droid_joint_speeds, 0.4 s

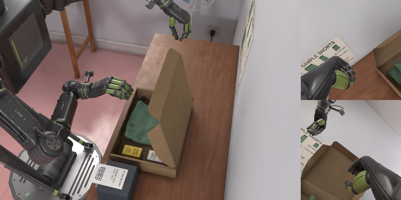R joints 49 17 -101 112 -59 -101 91, 450 16 191, 92 1 -38, 38 0 92, 29, tips 15 25 124, 21 68 125, 4 69 125, -12 70 122, -27 72 109. L joints 73 54 -55 94 64 -73 31, 589 287 283, 8 -8 -99, -99 8 -8, 4, tips 15 -37 124, 21 -56 125, 4 -57 125, -12 -57 122, -28 -59 109. Torso joints 410. Base. Camera 734 -757 1041, -17 66 -73, 97 25 0

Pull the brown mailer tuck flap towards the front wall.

[-0.05, 0.02, 0.12, 0.05, -0.02, 0.09, -0.10, 0.70, 0.000, 0.000, 0.000, 0.000, 0.000, 0.000, 0.000, 0.000, 0.000, 0.000, 0.000, 0.000, 0.000, 0.000, 0.000, -0.01, 0.01, 0.02, -0.01, 0.05, 0.05, -0.07, 0.92, 0.000, 0.008, 0.001, -0.002, -0.005, 0.000, -0.001, -0.003, -0.001, 0.000, -0.005, 0.000, 0.000, -0.006, 0.000, 0.000, 0.000, 0.000, 0.000]
